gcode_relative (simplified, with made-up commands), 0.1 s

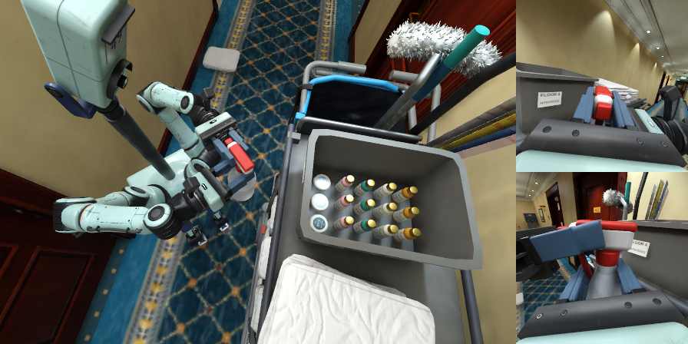R 221 194 1415, -7 100 -2, 98 7 19, 51. L 212 189 1476, 97 2 24, 2 -100 1, 30. Camera 428 67 1956, -30 26 -92, 57 82 5

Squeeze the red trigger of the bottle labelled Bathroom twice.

T1 G91 G1 X-0.2 Y-0.1 Z-0.4 A0.4 B0.3 C0.0 S83.6
T2 G91 G1 X0.0 Y0.0 Z0.0 A0.0 B0.0 C0.0 S0.0
